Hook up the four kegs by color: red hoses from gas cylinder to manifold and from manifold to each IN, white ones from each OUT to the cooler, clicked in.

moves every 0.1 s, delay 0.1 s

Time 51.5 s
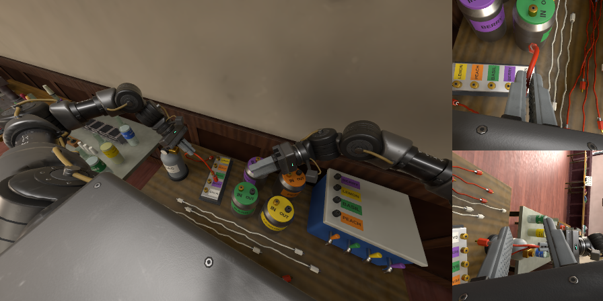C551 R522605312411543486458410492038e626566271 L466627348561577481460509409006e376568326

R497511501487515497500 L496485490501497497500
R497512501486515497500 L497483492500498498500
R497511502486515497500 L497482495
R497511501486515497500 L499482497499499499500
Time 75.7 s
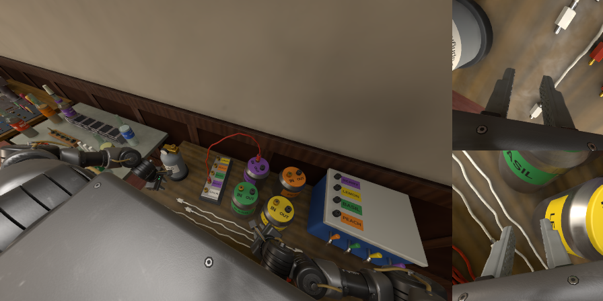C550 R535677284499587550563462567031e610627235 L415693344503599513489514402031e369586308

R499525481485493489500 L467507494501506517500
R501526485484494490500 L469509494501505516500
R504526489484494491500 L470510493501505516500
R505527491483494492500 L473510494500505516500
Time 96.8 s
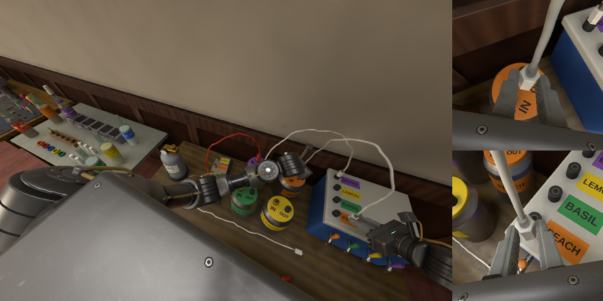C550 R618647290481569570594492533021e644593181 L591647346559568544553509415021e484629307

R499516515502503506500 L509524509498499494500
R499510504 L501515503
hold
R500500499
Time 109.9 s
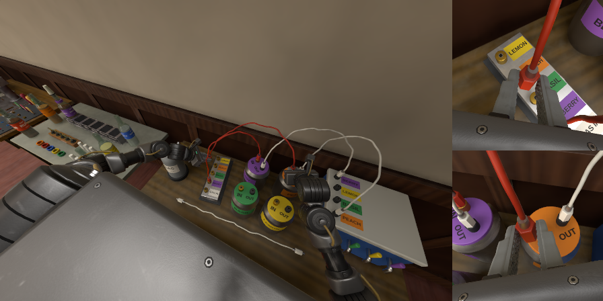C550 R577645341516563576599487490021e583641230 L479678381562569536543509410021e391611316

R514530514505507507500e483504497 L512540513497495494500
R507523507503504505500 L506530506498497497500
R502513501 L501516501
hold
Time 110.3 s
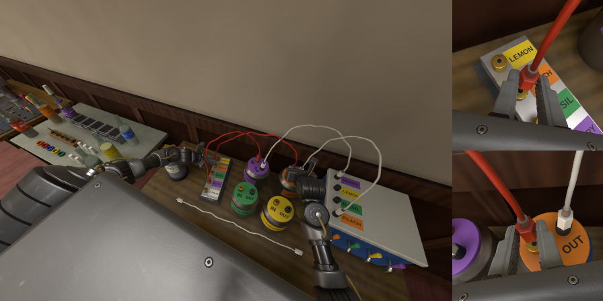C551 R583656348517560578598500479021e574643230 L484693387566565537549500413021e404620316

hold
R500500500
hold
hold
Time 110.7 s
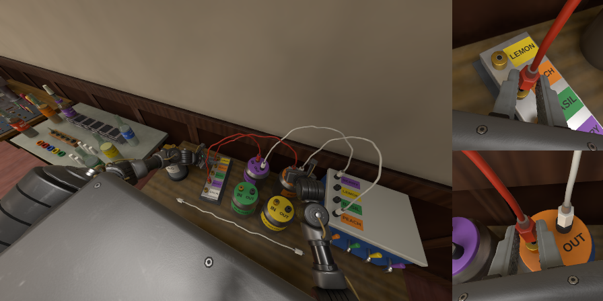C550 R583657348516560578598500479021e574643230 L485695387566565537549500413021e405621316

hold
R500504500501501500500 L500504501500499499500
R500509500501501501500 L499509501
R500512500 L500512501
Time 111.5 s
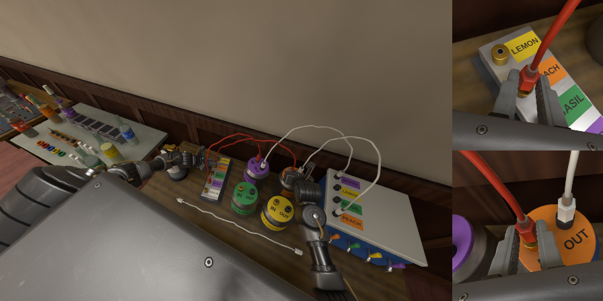C550 R583663349516559579598501479021e573643229 L485700388567564538550499413021e409623316

R500520499495500501500 L499519499497500504500
R500519499 L499518499497500504500
L499515499
hold
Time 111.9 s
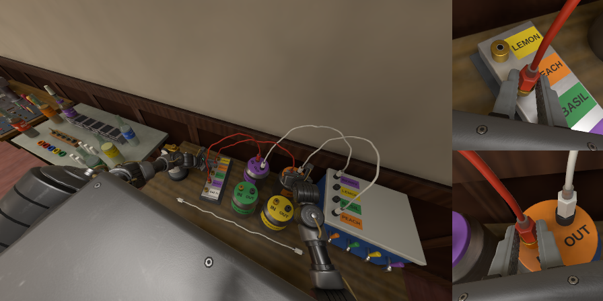C550 R584665350517559579598501479021e573643231 L485703389566565538550500413021e412624319

hold
R500508500497500501500 L499507500498500502500
R501501500499500500500 L499501500499500500500
R501498500 L499498500
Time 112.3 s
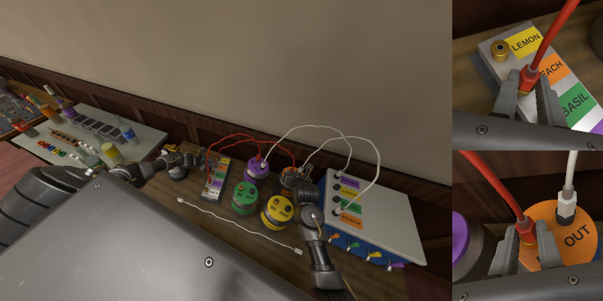C550 R583665349517559579598501479021e573643230 L485702389566565538550500413021e411624318

R501497500 L499497500
L500496500
hold
hold
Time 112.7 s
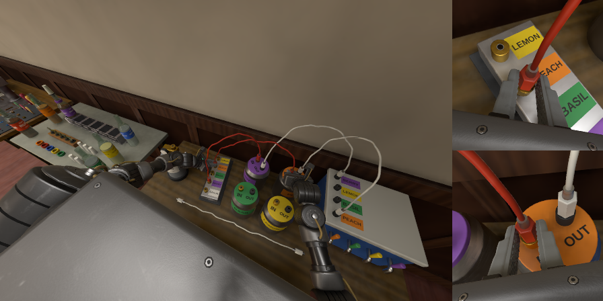C551 R583665348516560578598501479021e572643228 L484702387566565537550499413021e410623316

R500499499500500500500 L500499499500500500500
hold
hold
hold
hold
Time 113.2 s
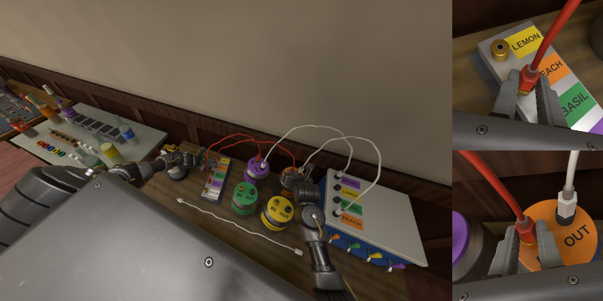C551 R583665348516560578598501479021e572643228 L484702387566565537550499413021e410623316

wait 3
R500499499500500500510 L500499499500500500510
hold
hold
R500501499
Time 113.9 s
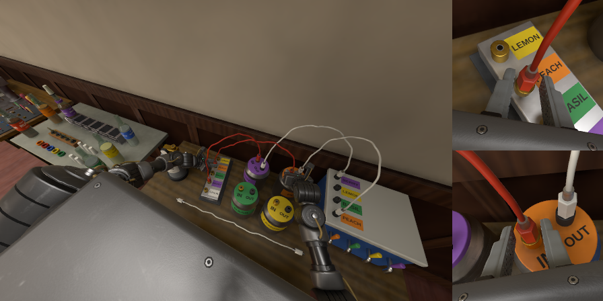C551 R583664348516560578598501479031e573643229 L485702388566565537550499413031e410623316

hold
R499496495500500499500 L495496498
R497488487499499498500 L488487494501501502500
R496482472495497496500 L478479485503503505500
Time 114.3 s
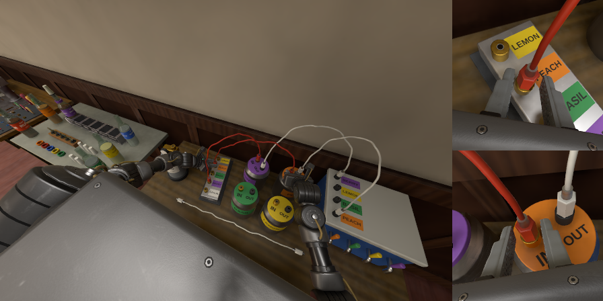C551 R583664347517560578598500479031e572643228 L483701387566566537550499413031e409623316

R496481458491495493500 L469476474504505508500
R498486448488493491500 L466480463505506511500
R500495446486492491500 L470487458505506512500
R504503446484491491500 L476495453505507513500
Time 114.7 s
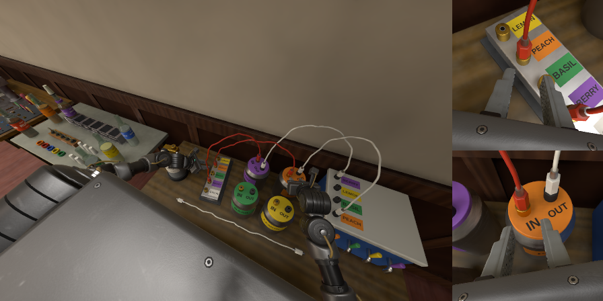C550 R582657331517568571599489487031e578644220 L472693376560571537543510410031e394616311

R506509448484491490500 L481500452505507513500
R507512448484491490500 L486503449504507513500
R508514449484491490500 L490505448504507513500
R507515449484491491500 L494505448504507513500
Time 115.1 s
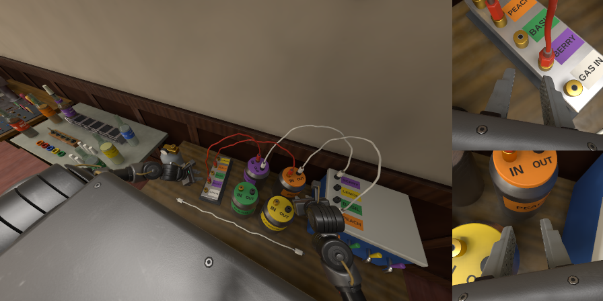C551 R584660310519579558597475502031e590643209 L464693357550579537532523408031e381609304

R508517449484491491500 L495506447503507513500
R509518450484491492500 L497506449502507512500
R510520451483491492500 L498506449502507512500
R510520452484491492500 L499506451502506513500
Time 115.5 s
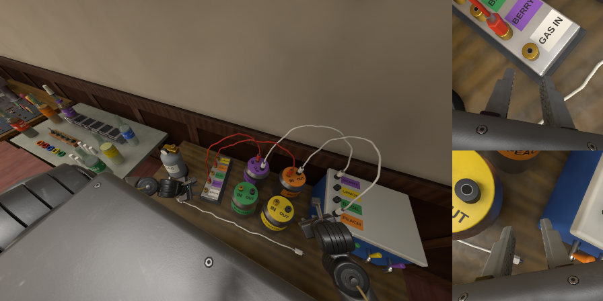C550 R587667290523588543592466521031e596641197 L462695337539585536518531407031e377609297

R512520452484491492500 L500505451501506513500
R513520452484491492500 L501504455500507513500e504513481
R513520452483490493500 L501503457499507513500e506514481
R514520453483490493500 L500503460499507513500e508515480
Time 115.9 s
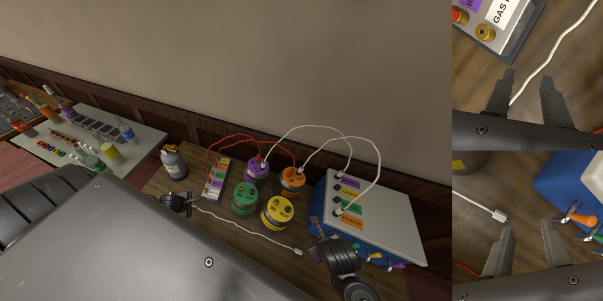C550 R592675272528592526584463540031e600637186 L462697318527590534504534406031e378614288

R514520454484490493500 L500503463498507513500e510517478
R516520454484490493500 L500502467497507513500
R517520454483491494500 L501502471496507513500
R517520456483491494500 L501503475495507513500e520516507
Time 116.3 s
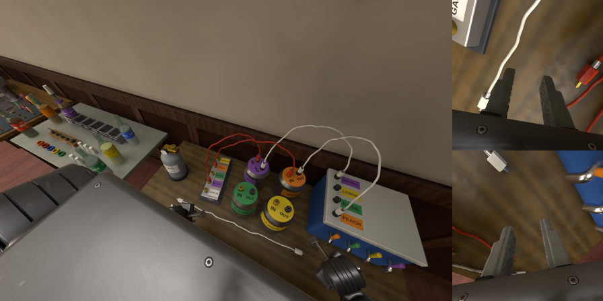C550 R598683253534593510574467559031e605632176 L462698304513595529489530405031e382620281

R517520458484491494500 L501504478494507513500e524512530
R517521458484490494500 L499505481494507514500e527510542
R518522459483490494500 L498506482494507515500
R518524460483491494500 L498508482495507515500
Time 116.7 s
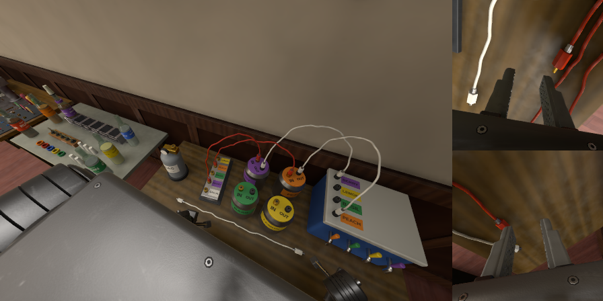C551 R604691236542591494563476574031e609627169 L462699295498598521475520405031e390625289

R518526461484491494500 L499510482495507515500
R516530464484491494500 L499516484496506517500
R516534468484491494500 L500522486497505518500
R512533476486492495500 L500524490499505516500
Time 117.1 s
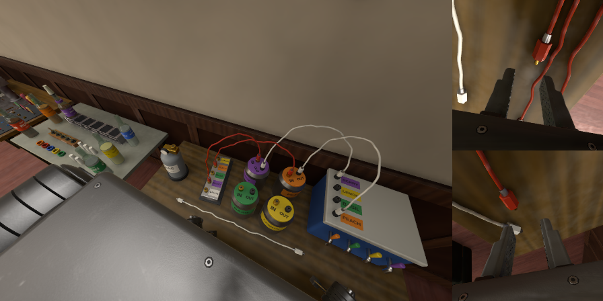C550 R611702221551584480551489586031e614623169 L462704288478596516463507407031e400630293

R509525485491495497500 L500520494500504512500
R504516493495497498500 L499513497500502507500
L500506499
hold
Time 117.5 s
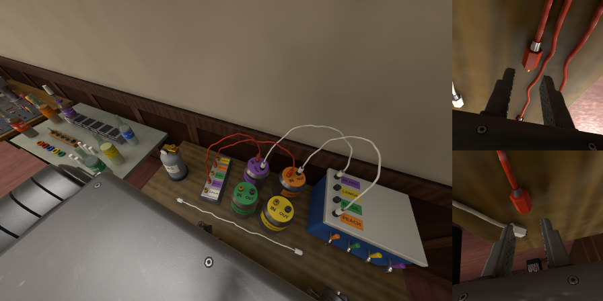C551 R614711215556579474544497590031e615624173 L461711286465592517459502409031e410636291

hold
hold
R500507500499499499500 L500506501501500503500
R500514500498499498500 L499514501502500506500
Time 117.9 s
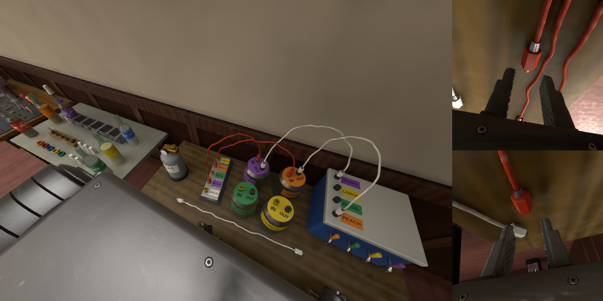C550 R614711215556579474544498590031e615625174 L462712286465592517459501409031e410636290

R500519500497498498500 L498520500502501508500
R501520500498499498500 L499520500502501507500
R500517501498499499500 L499516500502500506500
R500511500 L500511500
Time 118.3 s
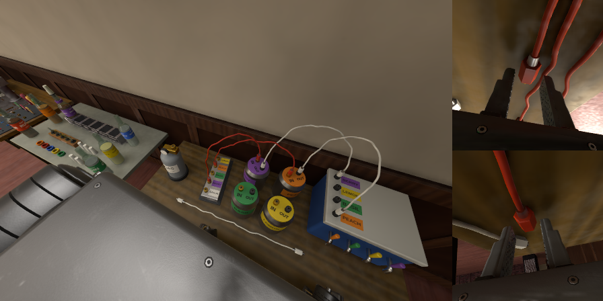C550 R614719215559576473542499591031e615627179 L461719286457588520458500409031e416639288

R499506500 L500506500
L500502499500501500500
hold
R500499500500500499469 L500501500500500500469
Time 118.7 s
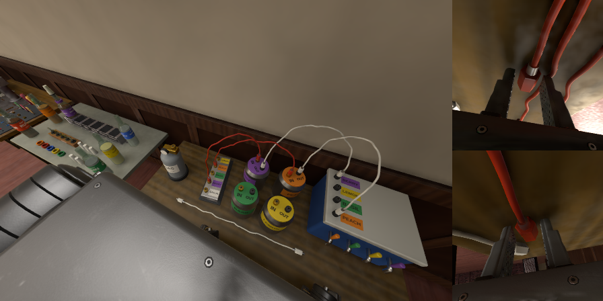C550 R614721216559576472542500591031e614629182 L461721286455587521458500409031e418640287

hold
hold
R500500500
hold
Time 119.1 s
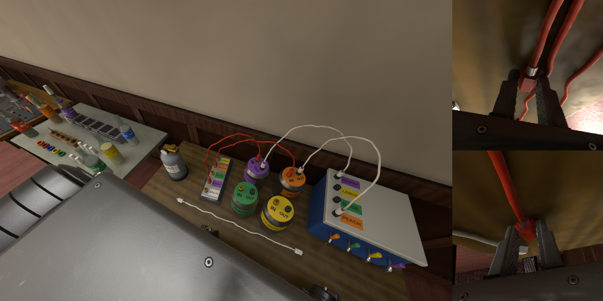C550 R614721216560575472542500591021e614629182 L461721286454587520458499409021e419641287

hold
R498496502503499503500 L501496504501499496500
R497490505507498505500 L502489508503498492500
R495482509512498508500 L503481513504497486500
R494477512515497510500 L503475516504497483500
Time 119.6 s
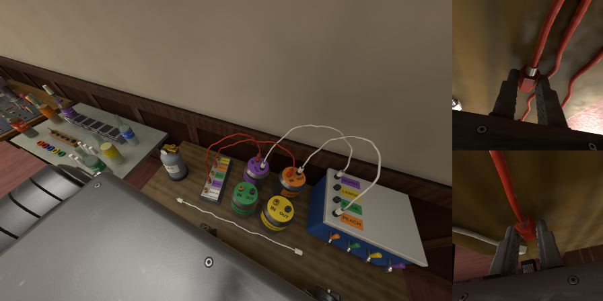C550 R613719217557579478541496591021e616627180 L462718287460589522460504409021e416639289

R493473514517497512500 L503472519504497481500
R493471517517497513500 L503471521505496480500
R494470520516498513500 L504471524505496480500
R493470523515498514500 L504470527504496480500
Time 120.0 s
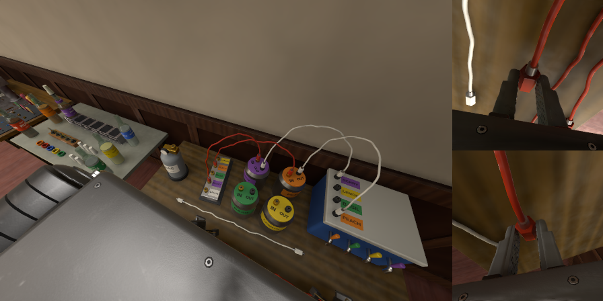C550 R611708223544590499539482590021e627615175 L463707295483595526468520408021e405631299

R493469526515498514500 L503470528504496480500
R492467528515498514500 L503469529505495480500e468471511
R492466531515498514500 L504469531505495480500e468470505
R492465535514499515500 L504469533505495480500e467467503
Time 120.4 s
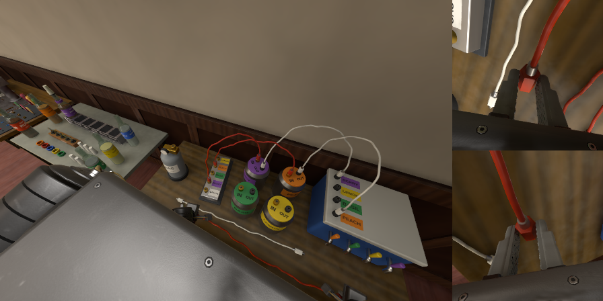C550 R608695233526595519541471586021e632606169 L465695306507595531480532407021e394619307

R492463538513499516500 L504467537505495480500
R491462541512499516500 L505466538504495480500
R490460544511500517500 L505464541503495480500
R489459545510500517500 L506463542502495480500
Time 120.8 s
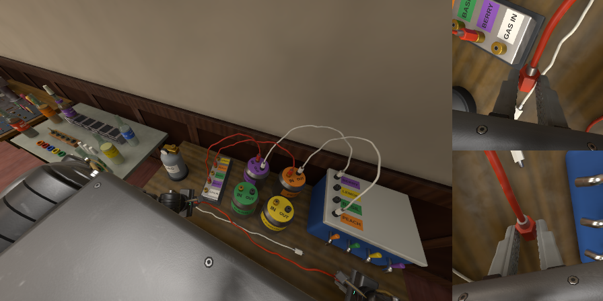C550 R604681248506593536547466581021e638597171 L466682320530587538497541409021e382605311

R488459546509500516500 L506461545501494481500
R486461546508501515500 L507461546501494482500
R482463548507502515500 L508465549500493483500
R478465548506502516500 L509471551500493484500
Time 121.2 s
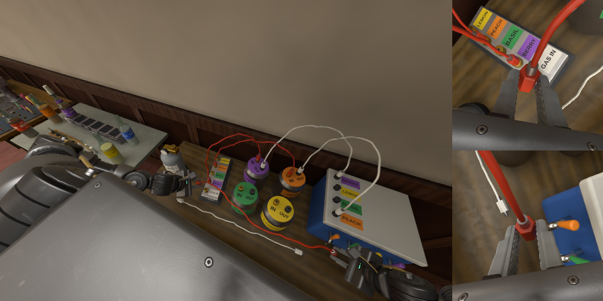C550 R599665266487587547555467577021e643594180 L469667338547577543515541410021e376589317

R472469547505502516500 L510479554499492484500
R468472546504502515500 L511486556498492484500
R463476544503503514500 L514494558496491484500
R461479542503503514500 L516500559496491485500
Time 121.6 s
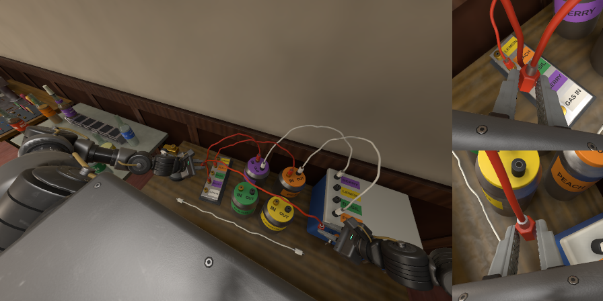C550 R588653285471580553564475573021e643599194 L473660360558566547533534412021e376582320

R461484539502503514500 L517508557496491486500e521518515
R463488536501503513500 L518515554495492487500e526523515
R466492532500503512500 L520522551495492488500
R469496527500504511500 L520529546495493489500
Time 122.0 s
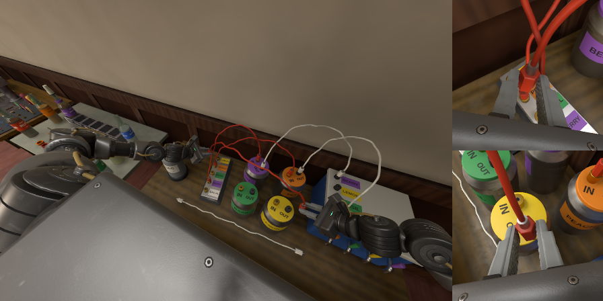C551 R573647300459572556570486570021e639606211 L480663382565558550548520415021e384589326

R473502523500504510500 L519537539495493490500
R476508519500503508500 L518543533495494491500
R481516516499503507500 L513550526495495493500
R485523512499503506500 L508552519496496494500
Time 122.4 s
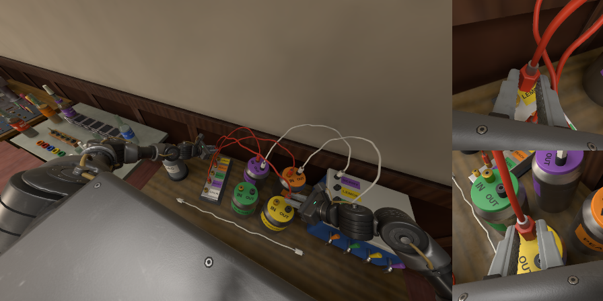C551 R563648309453567557575495566021e632613219 L488678397568552551557507418021e399603329

R490523507499502504500 L501544510497497496500
R494519503499501502500 L498532504498498497500
R498509501 L497516501
hold
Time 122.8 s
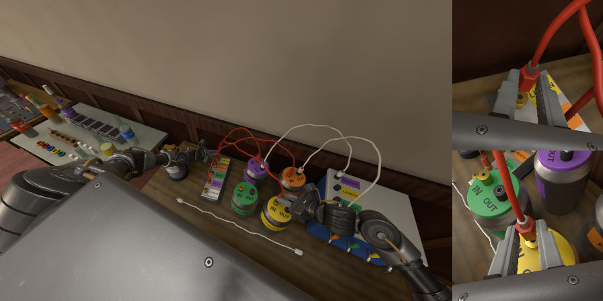C550 R559657312451566557576500565021e626620220 L489693402570550551559500420021e412615328

R499497501 L501499501500500499500
hold
R500498500
hold
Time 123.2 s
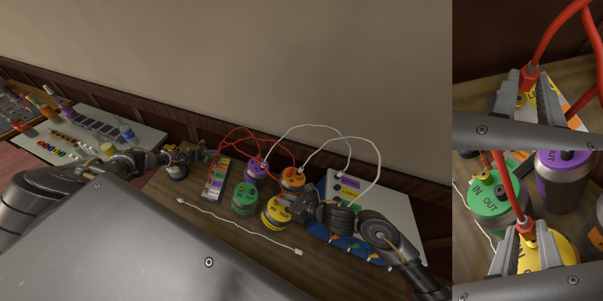C550 R559656312451566557576500564021e626620220 L489693402570550551560499420021e413615328

hold
hold
L498498499500496500500
L497497499500493500500
L497501499500494500500
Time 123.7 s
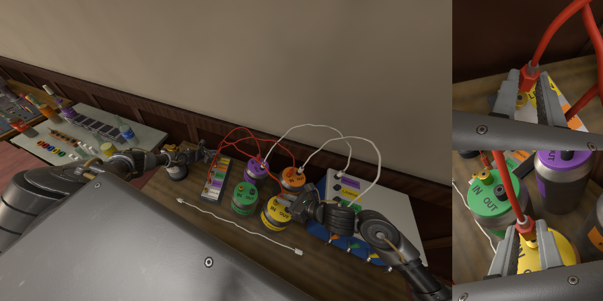C551 R559656312451566557576500564021e626620220 L489692402568550553562499422021e413615327

L497507500
L499507500
hold
L500500500
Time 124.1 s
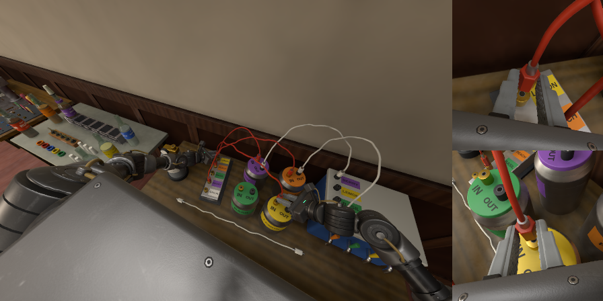C551 R559656312451566557576500564021e626620220 L488694402566550556565499424021e413617326

hold
hold
R500506500 L500505500
R501512500500500501500 L500510499
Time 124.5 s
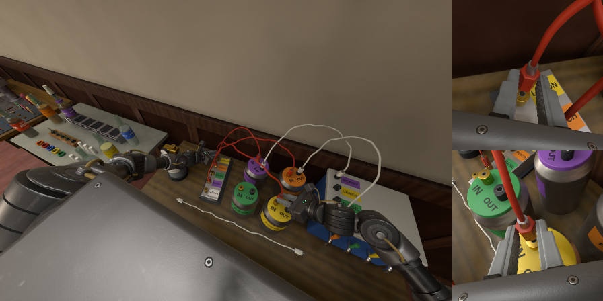C550 R559656312451566557576500564021e626620220 L488694402566550556565499424021e413617326

R500515499 L501513499
R501513500 L501512499
R500514499 L500513500
R500515500500500499500 L500516500500500501500
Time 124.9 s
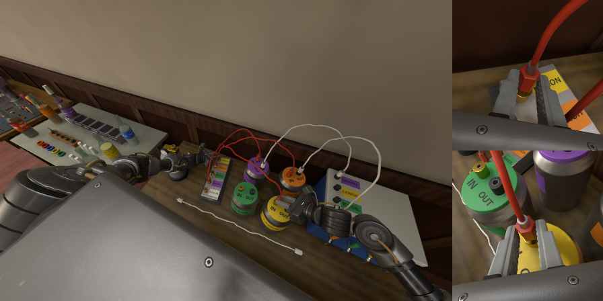C550 R559662312451565557576501565021e624622218 L488699402566550556565499424021e416619325

R500516499498500498500 L499519500499500503500
R500516499497500498500 L499520499497499504500
R500515499496500498500 L498520499
R500513499
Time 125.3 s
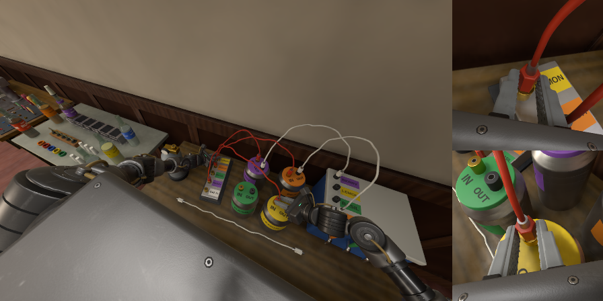C550 R559665314451565558577500564021e623624219 L489702404566550556565499424021e421622327

L498519499499500504500
hold
hold
hold
L498521498499500504500
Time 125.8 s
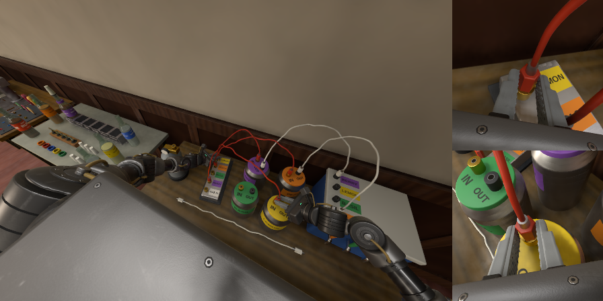C550 R559665314452565558577500564021e623624220 L489702404566551555565499424021e422621327

L498524498498500505500
L498525498
L498524498499499504500
hold
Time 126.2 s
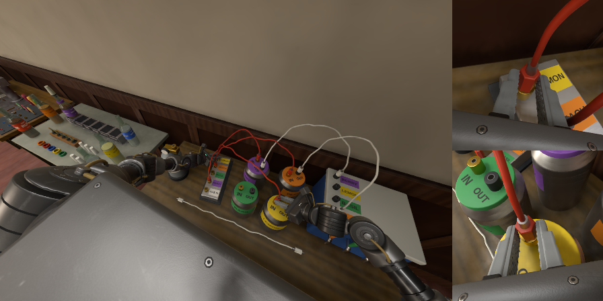C550 R559665314452565559577500564021e622624220 L489702404566552554564498423021e422621328

hold
R500506499497499499500 L498512498502499502500
R500500499499499500500 L498501499503499500500
R500498499499499501500 L499498499
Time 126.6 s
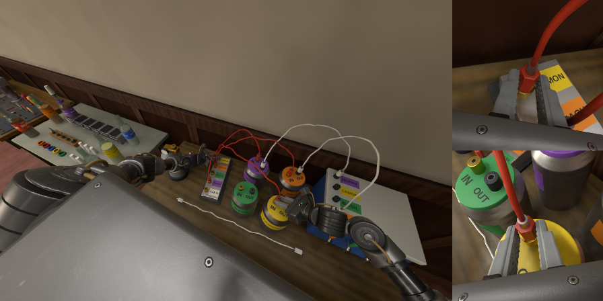C550 R559665313452565558577500564021e622624219 L488702403566552554565498424021e422621327

R500496499 L499496499
hold
hold
hold
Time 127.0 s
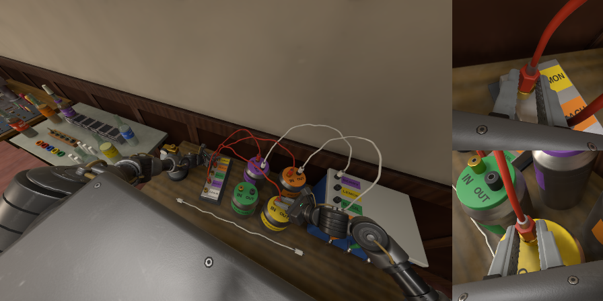C551 R559664311451566557576501565021e623623217 L488702401566552555565498424021e418620324

R500499498500500500500 L500498499500500500500
hold
hold
hold
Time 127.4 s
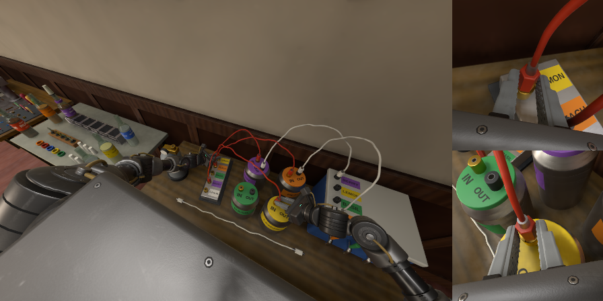C551 R559665312451566557576501564021e623623217 L488702401566552554565498424021e419620325

R500499499 L500499499500500500500
hold
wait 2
R500499499500500500510 L500499499500500500510
L500499499500500500505
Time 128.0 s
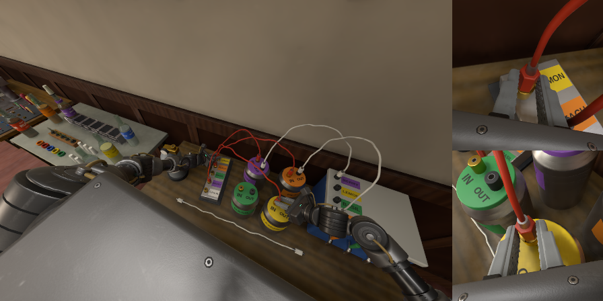C551 R559665312451566557576501565021e623623217 L488702402566552554565499424021e419620325

R500500499
hold
R501499498 L497499498501500500500
R505492494501500499500 L490492494503498501500
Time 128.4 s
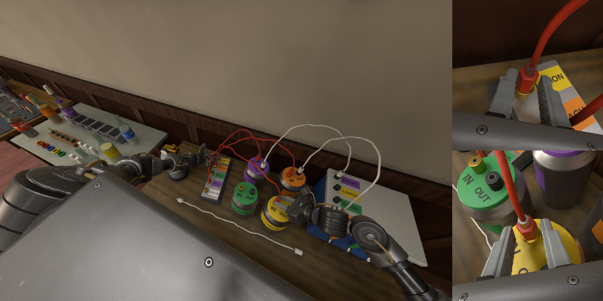C550 R559665312451566557576501565031e623623218 L488701402566552555565499424026e419620325

R511485487501499497500 L481484487504497504500
R518482476501497494500 L473475475502497508500
R522485467500496492500 L470470465501498511505
R525495460499495490500 L473471456499500513500
